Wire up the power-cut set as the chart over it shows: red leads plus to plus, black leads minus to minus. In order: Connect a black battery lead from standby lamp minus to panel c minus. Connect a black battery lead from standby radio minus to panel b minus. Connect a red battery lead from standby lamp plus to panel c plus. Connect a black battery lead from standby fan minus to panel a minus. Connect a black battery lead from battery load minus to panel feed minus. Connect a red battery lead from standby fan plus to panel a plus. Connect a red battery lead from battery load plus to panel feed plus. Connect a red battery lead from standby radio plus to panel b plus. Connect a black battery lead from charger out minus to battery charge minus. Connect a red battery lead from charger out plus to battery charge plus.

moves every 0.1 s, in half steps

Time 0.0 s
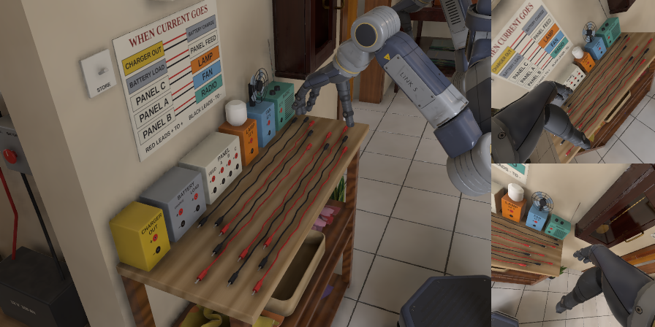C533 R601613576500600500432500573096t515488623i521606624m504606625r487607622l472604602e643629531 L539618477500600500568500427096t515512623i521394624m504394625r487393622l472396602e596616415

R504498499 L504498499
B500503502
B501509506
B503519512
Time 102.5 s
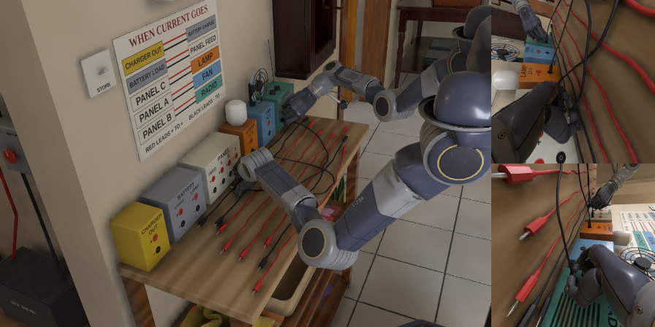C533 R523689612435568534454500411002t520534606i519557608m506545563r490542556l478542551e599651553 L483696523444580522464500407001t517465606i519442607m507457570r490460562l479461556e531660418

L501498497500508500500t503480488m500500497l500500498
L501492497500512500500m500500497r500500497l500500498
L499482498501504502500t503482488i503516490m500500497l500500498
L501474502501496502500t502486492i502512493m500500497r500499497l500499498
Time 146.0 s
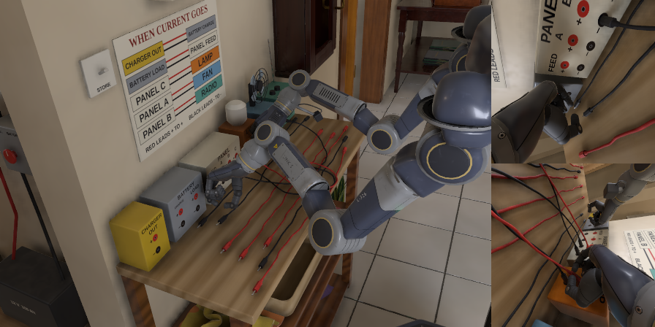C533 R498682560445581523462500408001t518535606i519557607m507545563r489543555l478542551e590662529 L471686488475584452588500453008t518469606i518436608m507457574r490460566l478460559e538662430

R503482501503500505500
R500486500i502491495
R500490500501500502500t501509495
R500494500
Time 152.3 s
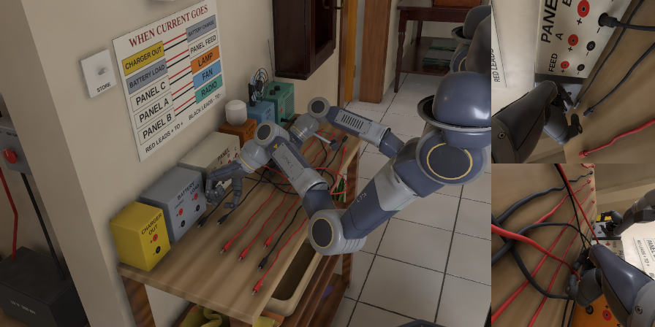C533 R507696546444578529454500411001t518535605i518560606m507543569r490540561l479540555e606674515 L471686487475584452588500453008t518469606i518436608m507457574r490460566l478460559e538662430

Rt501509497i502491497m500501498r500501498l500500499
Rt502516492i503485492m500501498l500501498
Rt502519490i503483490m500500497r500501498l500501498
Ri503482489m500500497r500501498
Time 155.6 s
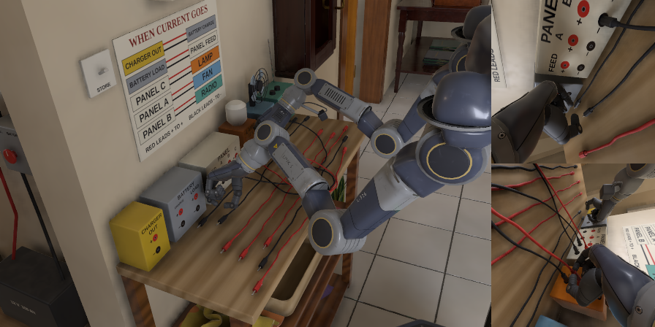C533 R501681560449582526455500411000t518537605i518559608m507545562r490543555l478542550e592664527 L471686488475584452588500453008t518469606i518436608m507457574r490460566l478460559e538662430

R496506502497498495500
R493504499
R490500498
R493500499
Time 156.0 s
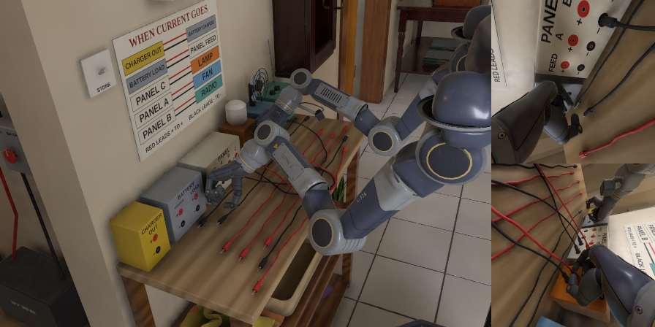C533 R499682560450583525456500410000t518537605i518559608m507545562r490543555l478542550e590663528 L471686488475584452588500453008t518469606i518436608m507457574r490460566l478460559e538662430

R496500500
hold
R500494500502500504500
R500490500503500505500t500510495i503489494m500500501l500500501
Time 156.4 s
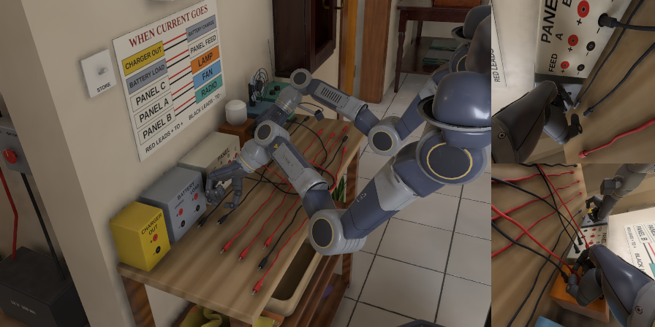C533 R499682560449582525456500410000t518537605i518559608m507545562r490543555l478542550e590662528 L472686488475584452588500453008t518469606i518436608m507457574r490460566l478460559e538662430

R500488500503500505500t500512493i503487492
R500490500503500505500t500514492i502485491
R499492498503500505500t500516490i500485490
R496494497t501518488i499484489l501500500
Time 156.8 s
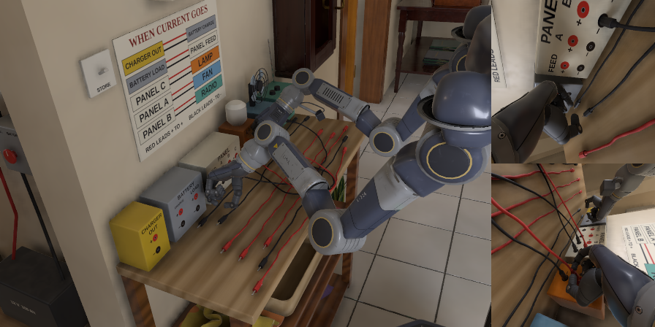C533 R499681561446580527455500411000t517537605i520558608m507545563r490543555l478542551e591663528 L472686488475584451588500453008t518469606i518436608m507457574r490460566l478460559e538662430

R496494497t502519488i501483488
Ri504482488
hold
hold
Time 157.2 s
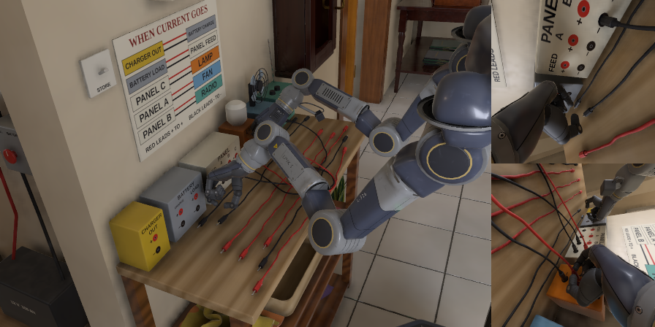C533 R499681560446580527456500410000t517537606i518558608m507545563r490543555l478542551e591663528 L471686488475584452588500453008t518469606i518436608m507457574r490460566l478460559e538662430

R498494501505500509500
R496496502509500518500
R495496503512500523500
R491492505511502521500
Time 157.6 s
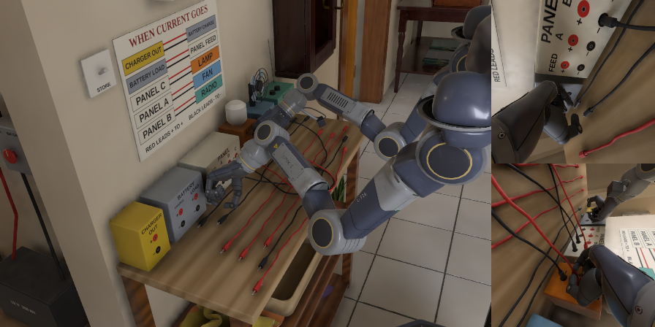C533 R498681561438572531456500410000t518537605i518558608m507545563r490543555l478542551e594666525 L472686488475584452588500453008t518469606i518436608m507457574r490460566l478460559e538662430

R488490507507502514500
R485490510
R483492511
R483492511t500518490i504482488
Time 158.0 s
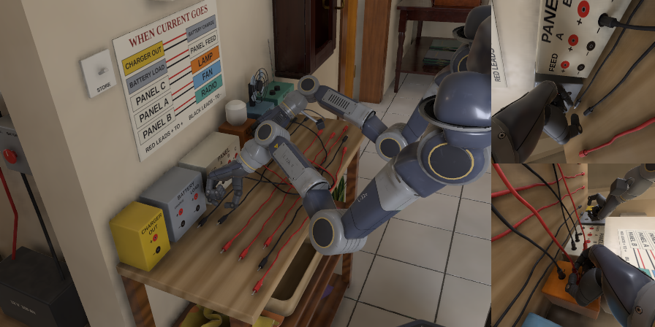C533 R496681561435569532456500410000t520538604i518558607m507545563r490543555l478542551e594666525 L472686487475584452588500453008t518469606i518436608m507457574r490460566l478460559e538662430

R483492511
hold
R489492508t501516492
hold
R495492503
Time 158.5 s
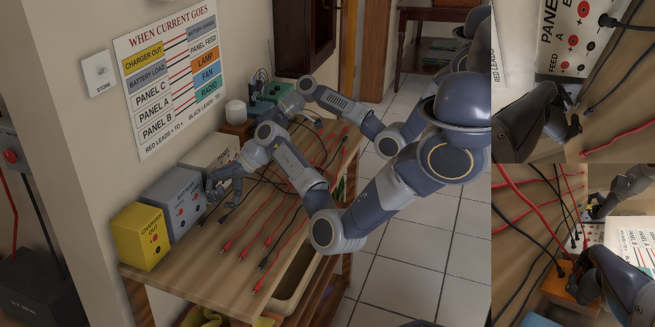C533 R495681562435569532456500410000t520539603i519558607m507545563r490543555l478542551e594666525 L472686488475584452588500453008t518469606i518436608m507457574r490460566l478460559e538662430

R498492501
hold
R498494501
hold
R498494501501500502500
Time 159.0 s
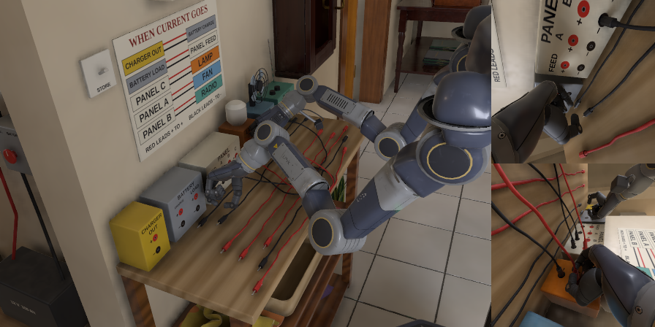C533 R496681562435569532456500410000t519539604i519558607m507545563r490543555l478542551e594666525 L471686488475584452588500453008t518469606i518436608m507457574r490460566l478460559e538662430

hold
hold
Rt501513494i503486492
R500496500t500504498i501495498
R502496499t500499500i500501500
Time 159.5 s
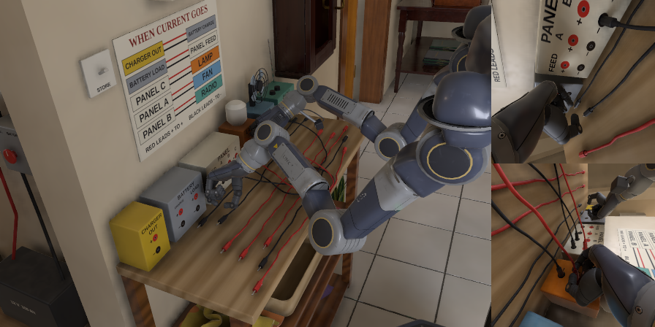C533 R496681562435568532456500410000t519538604i518559608m507545563r490543555l478542551e594666525 L472686488475584452588500453008t518469606i518436608m507457574r490460566l478460559e538662430

R503496496t500498500i500502500
R506490495t500497501i500503499
R514482493t500498500
R527474491500506500500
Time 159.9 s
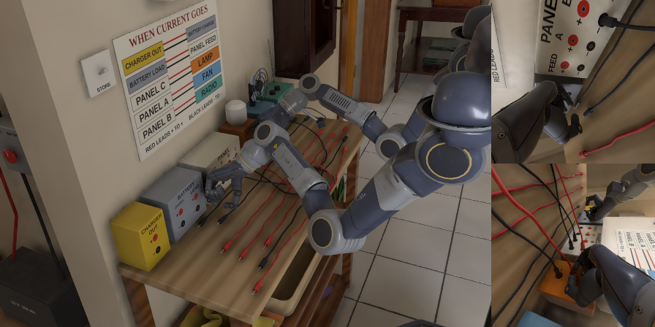C533 R498678561435568533455500411004t519535604i518562607m507545563r490543555l478542551e595667524 L471686488475584452588500453008t518469606i518436608m507457574r490460566l478460559e538662430

R537470489497514499500t500499500m500499502r500499501l500499501
R547472491495522498500t499498501i499501501m500499505r500497503
R553478497495530498500t499497502m500500506r500499505l501498505
R549484508495536498500m500500506r500497505l501499503
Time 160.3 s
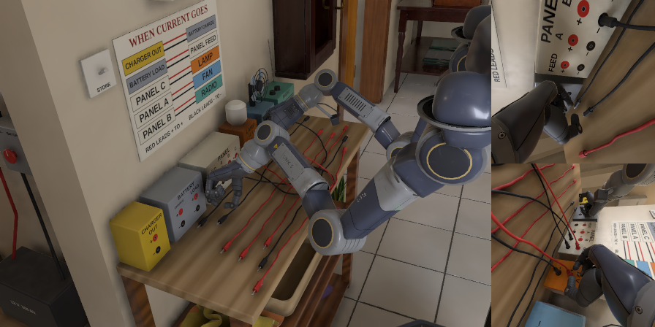C533 R508673561443570542439498421007t519532606i518563608m507544568r490541559l478540554e601671520 L472686487475584452588500453008t518469606i518436608m507457574r490460566l478460559e538662430

R544488520495536498500t499498501i500501500m499500506r500499507l501499506e518512475
R536492533495536498500
R528496544495536498500m500499503l500499504
R524498551495536498500m500500502r500500502
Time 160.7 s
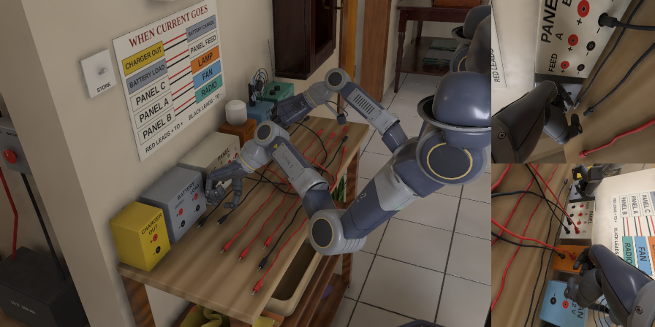C533 R516672569457573553420496441008t518531606i518564608m506544573r490540565l479539559e605673516 L471686487475584452588500453008t518469606i518436608m507457574r490460566l478460559e538662430

R523498553495536498500m500500501
R523498553495536498500
R522498554495536498500
R521500552495536498500
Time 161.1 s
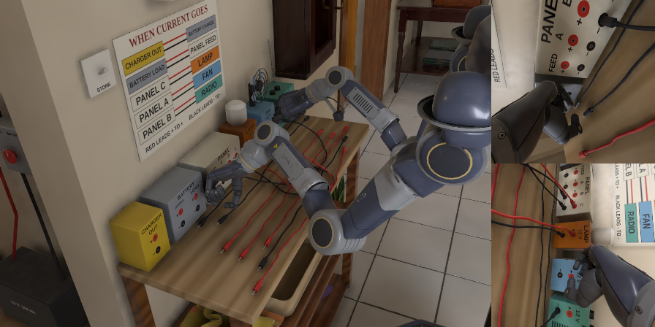C533 R521672582473576559407495465008t518531606i518564608m506544574r490540566l478539559e604673516 L471686488475584452588500453008t518469606i518436608m507457574r490460566l478460559e538662430

R521498552495536498500
R522498554496536497500
R523498553496536497500
R523500553495534498500
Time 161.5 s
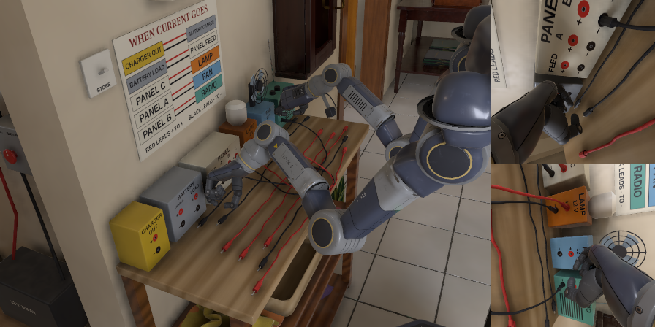C533 R526672594491579561400495491008t518531606i518564608m506544574r490540566l478539559e600671518 L471686488475584452588500453008t518469606i518436608m507457574r490460566l478460559e538662430

R521500552495534498500
R520506551495536498500
R521512548496536497500
R521520543496536497500
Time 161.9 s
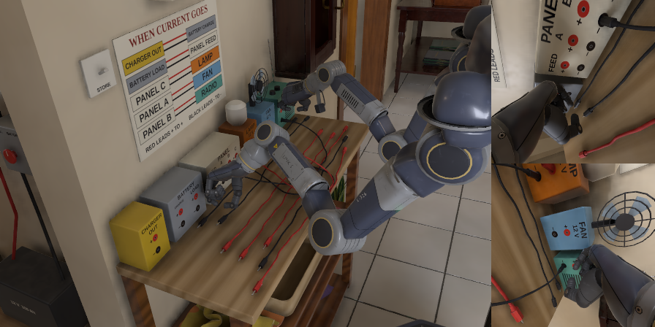C533 R531675605508582557402497518008t518531606i518564608m506544574r490540566l478539559e596668521 L471686488475584452588500453008t518469606i518436608m507457574r490460566l478460559e538662430

R520528539495536498500
R519536535495536498500
R518542531496534497500
R512534523497526499500
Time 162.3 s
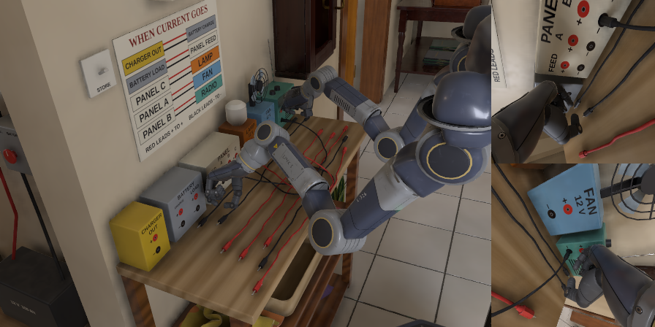C533 R536683613524584550410500543008t518531606i518564608m506544574r490540566l478539559e594667522 L471686488475584452588500453008t518469606i518436608m507457574r490460566l478460559e538662430

R509522513498518501500
R505510506500510500500
hold
hold
hold
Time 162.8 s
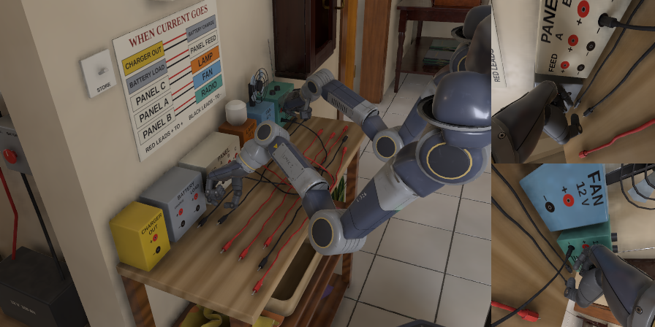C533 R536686614527584548413500549008t518531606i518564608m506544574r490540566l478539559e593666523 L471686488475584452588500453008t518469606i518436608m507457574r490460566l478460559e538662430

hold
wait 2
R511498512
R522498529500502500500
R530498545
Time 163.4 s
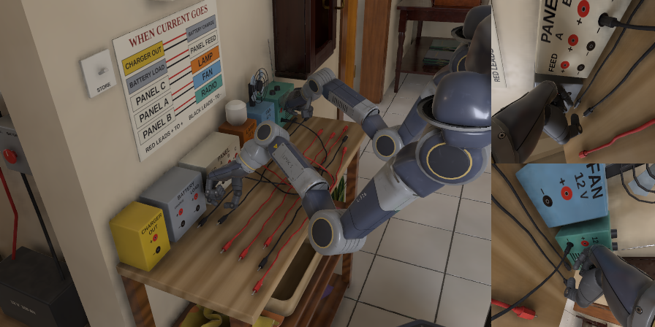C533 R539686617527584547413500549008t518531606i518564608m506544574r490540566l478539559e593666524 L471686488475584452588500453008t518469606i518436608m507457574r490460566l478460559e538662430

R532498553500502500500
R529498543500502500500
R520498530
R512496514
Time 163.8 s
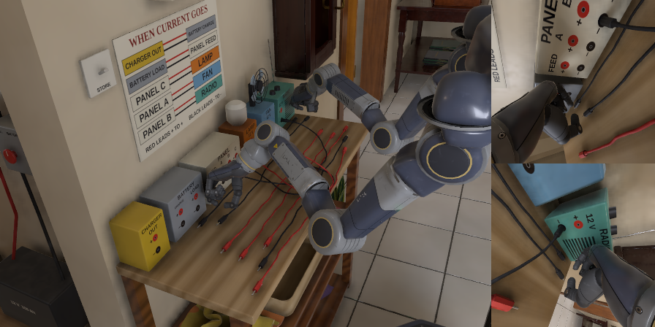C533 R544686627528584547414500550008t518531606i518564608m506544574r490540566l478539559e592664529 L471686488475584452588500453008t518469606i518436608m507457574r490460566l478460559e538662430

R504498503
R501498497
hold
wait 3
R503514501 L503506496502502499500
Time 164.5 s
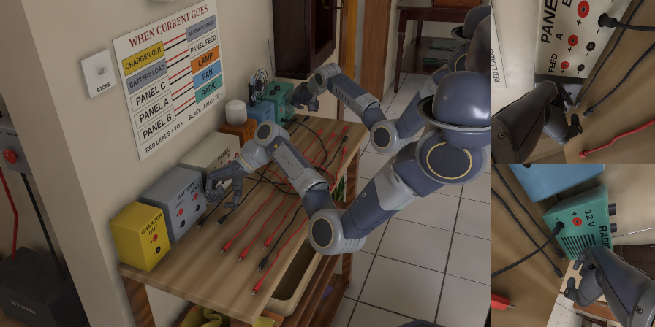C533 R545686628528584547414500550008t518531606i518564608m506544574r490540566l478539559e593663530 L472686488475584452588500453008t518469606i518436608m507457574r490460566l478460559e538662430

R503530505 L503514496502506499500
R504540507e498502496 L504522495500510500500
R505542504e500502496 L507526496501512502500e506510481
R499528494 L507530496501512502500
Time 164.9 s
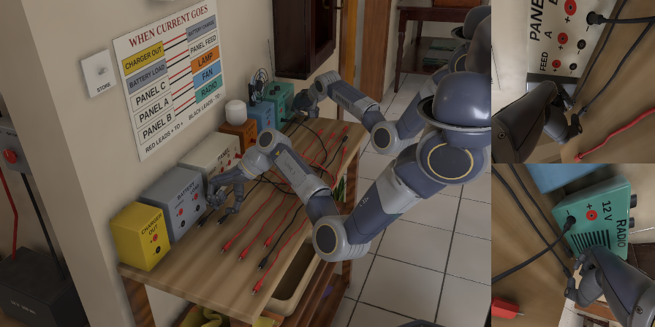C533 R545694629528584547414500550008t518531606i518564608m506544574r490540566l478539559e593664529 L472690487472584454585500447008t518469606i518436608m507457574r490460566l478460559e540664427

R499510485 L504528495500510500500
R504502482 L503520496500506500500
R512500485 L501512497
R513500491 L502508499
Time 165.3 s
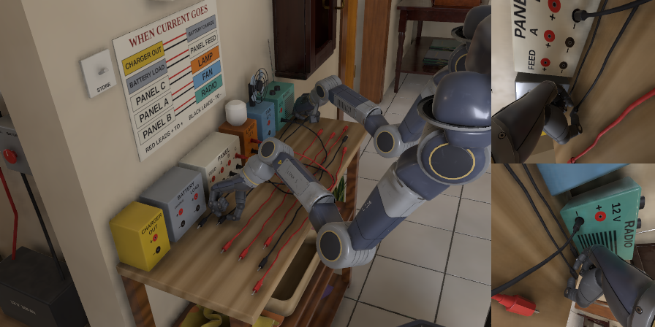C533 R546696626528584547413500550008t518531606i518564608m506544574r490540566l478539559e595666526 L472695487469584455582500443008t518469606i518436608m507457574r490460566l478460559e541666425

R509502495 L502506499
L502504499
R500502500 L501504497
hold
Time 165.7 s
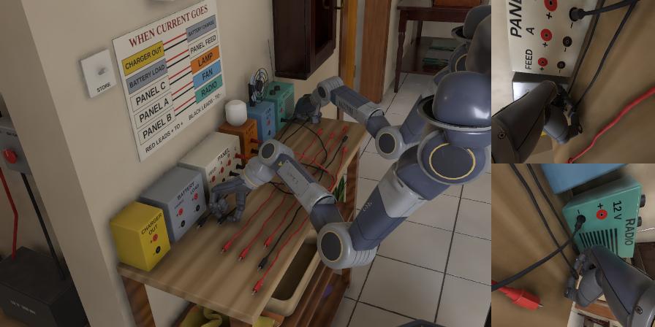C533 R547696626527584547414500550008t518531606i518564607m506544574r490540566l478539559e595666526 L472696487469584455582500443008t518469606i518436608m507457574r490460566l478460559e542666424

hold
hold
R501500497t500505500i500496500 Lt500495500i501505500
hold
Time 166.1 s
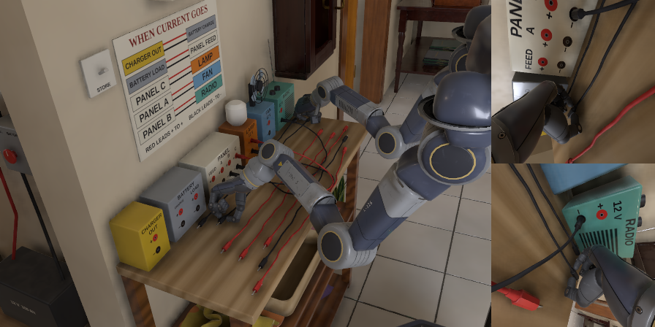C533 R547696626527584547414500550005t517533606i518562607m506544574r490540566l478539559e595666526 L472696487469584455582501443005t518467606i518438608m507457574r490460566l478460559e542666424

Ri500496500 L504504498i501505500
Ri500496500 Li500505500
R502502499i500496500 Lt500503500i500501500
Rt500497500i500499500 L503506496t500495496i501507496m500500499r500500499l501500499
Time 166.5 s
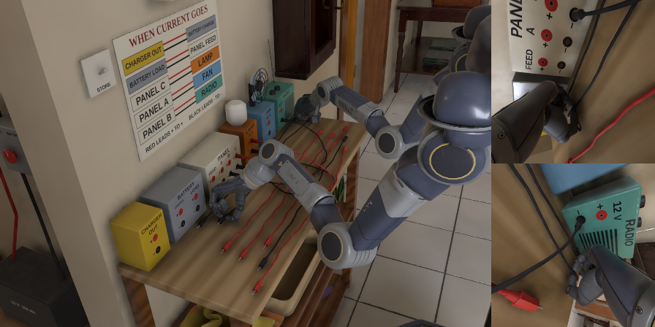C533 R546696626527584547413500550002t517535606i518559608m506544574r490540566l478539559e595666526 L472696487469584456582501443003t518466606i518441608m507457574r490460566l478460559e542666424

Rt501506496i501493496m500500499r500501498l501500499 L503504496t502487492i503514491m500500497r500500497l501500497
R504496498t502514492i503487492m500500497r500500497l501500497 L503496496t502482489i504517489
R504486498t503518489i504483489 L504488498t502483490m500500497r500500497
R501472497t502515491i502485491m500500497r500500497l501500497 L502474499t501483491i503517491m500500497r500500497l500500498
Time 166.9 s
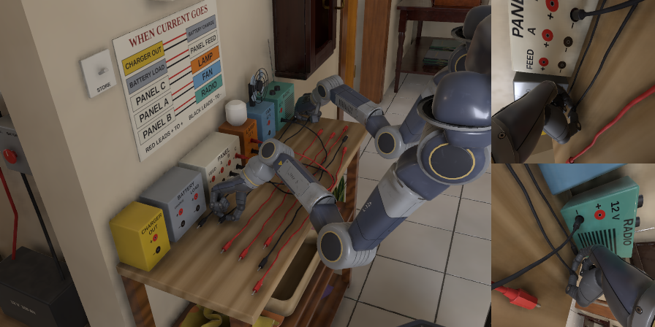C533 R547695626528584547414500550000t518536605i520558607m506544571r490540563l479539557e595666526 L473695487469584455582500443001t518465606i518442607m507456570r490460562l479460556e542666424

R499462498t502512494i500488494m500500497r500500497l501501497 L499464498t501487493i503513493m500500497l500500498
R501458497t501508496i501491496m500500497 L501460497t500492496i502509496m500500497r500500497l500499498
R502460499m500500497r500500497l500500498 L501460497m500500497r500500497l501499498
R502474499m500500497l500500498 L502474499m500500497l500499498
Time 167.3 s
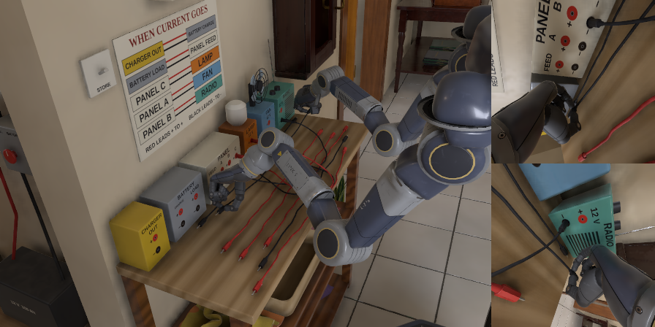C533 R547687626527584547413500550001t517535606i520558608m506544567r490540560l479539554e594665527 L473687487469584455582500443001t518465606i519443608m507456566r490460559l479459554e540665425

R502490499m500500497r500501497l500500498 Lm500500497r500499497l500499498
hold
Rm500500497r500501498l500501499
Lm500499499r499499499l500499499
